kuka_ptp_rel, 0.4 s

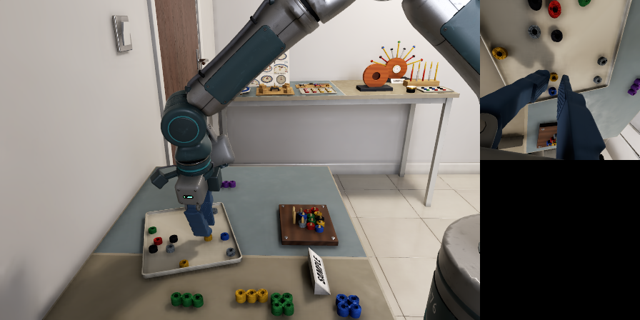R joints -2 39 93 -18 50 -168, 625 -45 44, -1 -24 -97, 3 -97 24, 19. Torso joints 72. Base. Camera 426 544 432, 19 -91 -38, -98 -19 -3

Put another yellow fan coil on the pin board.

PTP_REL {A1 -0.08, A2 0.39, A3 -0.17, A4 -0.06, A5 -0.19, A6 0.17}
